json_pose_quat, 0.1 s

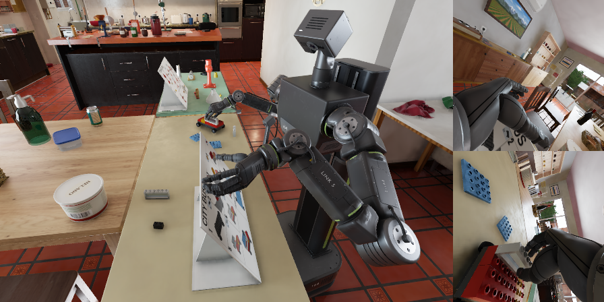R 300 -551 846, 39 -46 -80, 91 35 24, 30, tips 12 18 104, 19 61 105, 5 60 105, -8 34 55, -18 32 49. L 515 233 1096, 81 -55 -23, -56 -83 1, 81, tips 13 10 103, 18 -89 104, 3 -89 105, -11 -90 102, -24 -88 86. Base. Camera 627 644 1425, -28 -79 -55, -94 34 -1
{"right": {"position": [0.300, -0.551, 0.846], "rotation": [0.309, 0.567, 0.760, -0.074], "gripper": 0.030, "thumb": [0.012, 0.018, 0.104], "index": [0.019, 0.061, 0.105], "middle": [0.005, 0.060, 0.105], "ring": [-0.008, 0.034, 0.055], "little": [-0.018, 0.032, 0.049]}, "left": {"position": [0.515, 0.233, 1.096], "rotation": [0.184, 0.750, -0.228, 0.593], "gripper": 0.081, "thumb": [0.013, 0.010, 0.103], "index": [0.018, -0.089, 0.104], "middle": [0.003, -0.089, 0.105], "ring": [-0.011, -0.090, 0.102], "little": [-0.024, -0.088, 0.086]}, "base": [0.000, 0.000, 0.000]}

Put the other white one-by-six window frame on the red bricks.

{"right": {"position": [0.309, -0.561, 0.876], "rotation": [0.308, 0.559, 0.766, -0.075], "ring": [-0.009, 0.034, 0.055], "little": [-0.018, 0.033, 0.050]}, "left": {"position": [0.515, 0.232, 1.095]}}
